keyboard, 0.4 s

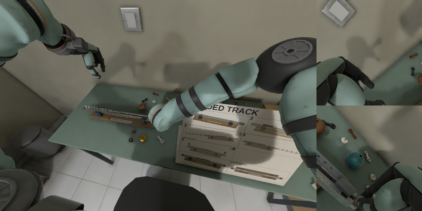R 24 468 289, 4 100 3, 27 -4 96, 0, tips 14 33 104, 15 43 106, 5 38 52. L -204 203 314, 0 100 0, -8 0 -100, 14, tips 13 -21 104, 13 -58 105, 6 -37 62. Base. Head 11 41. Camera 539, -3 78 63, 100 3 0

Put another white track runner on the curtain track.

R> a11 r1 w2 L> x1
